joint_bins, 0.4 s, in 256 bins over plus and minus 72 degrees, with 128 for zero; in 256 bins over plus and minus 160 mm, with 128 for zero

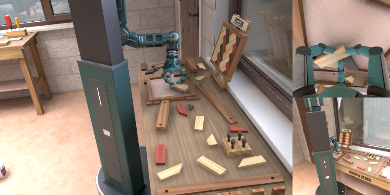R joints 47 -12 98 -37 -97 -74, 176 -195 832, 3 0 -100, 90 44 2, 35, tips 0 -29 137, 20 11 136, -22 13 137. Torso joints 824. Base. Camera -897 -909 1479, 67 57 -48, 61 -79 -10

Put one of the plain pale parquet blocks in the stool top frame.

128 130 124 128 130 129 35 128 128 128 128 128 128 128 128 128 128 128 128 128
